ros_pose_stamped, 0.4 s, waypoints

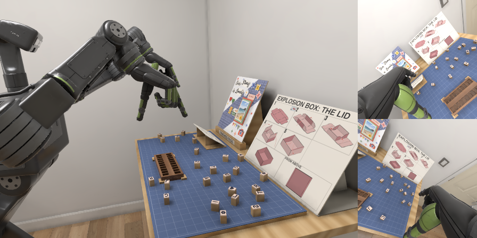R 491 -226 305, 0 0 -100, 100 0 0, 72, tips 15 -12 123, 16 105 124, 6 44 75, -10 40 67, -21 39 59. L 505 154 334, 0 0 -100, -100 0 0, 72, tips 15 12 123, 16 -105 124, 6 -44 74, -10 -40 66, -22 -38 60. Base. Camera 495 -854 456, 6 96 -26, 99 -8 -7
right_pose: {position: {x: 0.4909, y: -0.2256, z: 0.3047}, orientation: {x: -0.707, y: -0.707, z: 0.001, w: 0.001}}
right_gripper: {position: 0.0720}
right_thumb: {thumb_x: 0.0151, thumb_y: -0.0123, thumb_z: 0.1230}
right_index: {index_x: 0.0155, index_y: 0.1055, index_z: 0.1238}
right_middle: {middle_x: 0.0059, middle_y: 0.0440, middle_z: 0.0747}
right_ring: {ring_x: -0.0101, ring_y: 0.0398, ring_z: 0.0669}
right_little: {little_x: -0.0211, little_y: 0.0387, little_z: 0.0594}
left_pose: {position: {x: 0.5046, y: 0.1543, z: 0.3343}, orientation: {x: 0.707, y: -0.707, z: -0.001, w: 0.001}}
left_gripper: {position: 0.0719}
left_thumb: {thumb_x: 0.0152, thumb_y: 0.0123, thumb_z: 0.1230}
left_index: {index_x: 0.0155, index_y: -0.1055, index_z: 0.1238}
left_middle: {middle_x: 0.0064, middle_y: -0.0436, middle_z: 0.0742}
left_ring: {ring_x: -0.0099, ring_y: -0.0400, ring_z: 0.0663}
left_little: {little_x: -0.0217, little_y: -0.0385, little_z: 0.0600}
base: {forward: 0.0000, left: 0.0000, turn_left: 0.000}

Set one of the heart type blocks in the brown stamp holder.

right_pose: {position: {x: 0.4911, y: -0.2258, z: 0.3051}, orientation: {x: -0.707, y: -0.707, z: 0.001, w: 0.002}}
right_thumb: {thumb_x: 0.0149, thumb_y: -0.0120, thumb_z: 0.1231}
right_index: {index_x: 0.0157, index_y: 0.1056, index_z: 0.1242}
right_middle: {middle_x: 0.0059, middle_y: 0.0440, middle_z: 0.0746}
right_ring: {ring_x: -0.0102, ring_y: 0.0395, ring_z: 0.0672}
right_little: {little_x: -0.0216, little_y: 0.0385, little_z: 0.0600}
left_pose: {position: {x: 0.5048, y: 0.1543, z: 0.3347}, orientation: {x: 0.707, y: -0.707, z: -0.001, w: 0.001}}
left_gripper: {position: 0.0720}
left_thumb: {thumb_x: 0.0151, thumb_y: 0.0120, thumb_z: 0.1231}
left_index: {index_x: 0.0157, index_y: -0.1056, index_z: 0.1242}
left_middle: {middle_x: 0.0064, middle_y: -0.0436, middle_z: 0.0741}
left_ring: {ring_x: -0.0099, ring_y: -0.0401, ring_z: 0.0662}
left_little: {little_x: -0.0215, little_y: -0.0385, little_z: 0.0600}
base: {forward: 0.0828, left: 0.0037, turn_left: 0.001}
